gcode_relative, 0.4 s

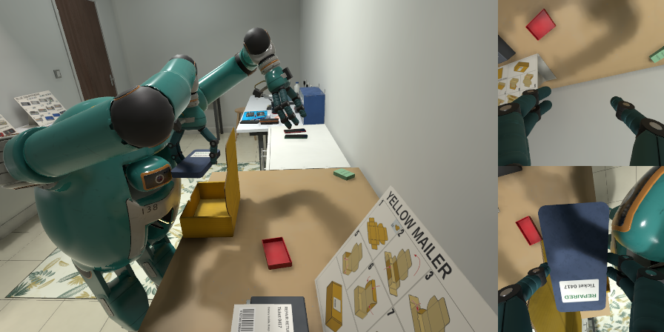R 231 76 1073, 0 -1 -100, -97 -25 0, 79, tips 0 -52 145, 12 43 147, -12 43 147. L 457 274 1153, 49 0 -87, -2 100 -1, 88, tips 0 53 145, 12 -52 146, -12 -52 147. Base. Camera 718 -500 1357, -45 80 -39, 89 46 -7

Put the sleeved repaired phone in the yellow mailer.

T1 G91 G1 X-31.4 Y66.4 Z-61.3 A0.2 B0.4 C4.7 S64.0
T2 G91 G1 X0.0 Y0.0 Z0.0 A0.0 B0.0 C0.0 S87.9
